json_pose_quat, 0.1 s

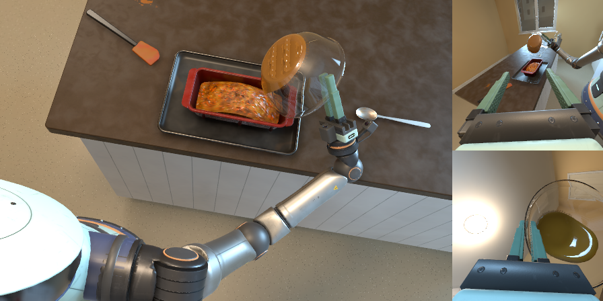R 507 -466 1191, 57 45 69, 50 48 -73, 10. L 348 201 1234, 44 -88 -16, -90 -44 -3, 80. Camera -8 -280 1995, 37 0 -93, 16 -99 6
{"right": {"position": [0.507, -0.466, 1.191], "rotation": [0.839, -0.351, 0.184, -0.372], "gripper": 0.010}, "left": {"position": [0.348, 0.201, 1.234], "rotation": [0.332, 0.641, -0.414, 0.555], "gripper": 0.080}}

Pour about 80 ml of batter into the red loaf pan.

{"right": {"position": [0.507, -0.463, 1.196], "rotation": [0.841, -0.344, 0.181, -0.375], "gripper": 0.000}, "left": {"position": [0.347, 0.201, 1.234], "rotation": [0.332, 0.640, -0.414, 0.555]}}
